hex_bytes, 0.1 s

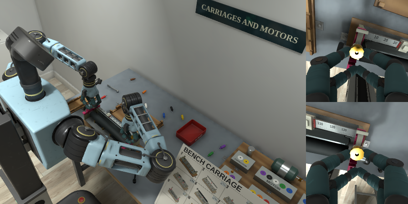R -77 929 786, -4 100 -9, 87 -1 -50, 16, tips 18 -16 129, 19 16 131, -19 5 126, -19 -4 126. L -301 929 1011, -5 100 -7, 87 1 -50, 16, tips 17 16 130, 19 -17 131, -19 -5 126, -19 4 126. Base. Camera 1039, 2 66 75, 100 -3 0

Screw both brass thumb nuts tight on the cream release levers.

800800800800800800FBC800800800800800800800800800800800800800800800800800800FBB800800800800800800800800800800800800800800800
